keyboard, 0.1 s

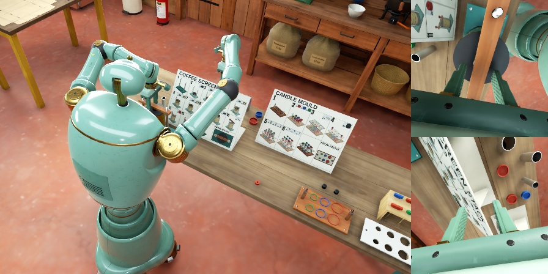R 169 988 1291, 1 100 -1, 61 0 79, 46. L -192 1094 1207, 1 100 1, -49 1 -87, 44. Base. Camera 1290, 5 74 67, 100 -7 0

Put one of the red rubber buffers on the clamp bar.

L> a1 r7 w1
